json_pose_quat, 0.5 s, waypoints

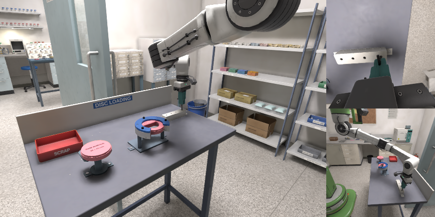R 837 -313 84, -3 -1 -100, 12 -99 1, 4. Base. Camera 123 438 441, 71 -61 -36, -64 -76 2
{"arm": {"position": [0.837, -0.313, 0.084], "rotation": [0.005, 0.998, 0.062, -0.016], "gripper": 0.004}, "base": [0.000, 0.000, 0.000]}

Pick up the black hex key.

{"arm": {"position": [0.830, -0.299, 0.144], "rotation": [0.005, 0.999, 0.029, -0.015], "gripper": 0.000}}
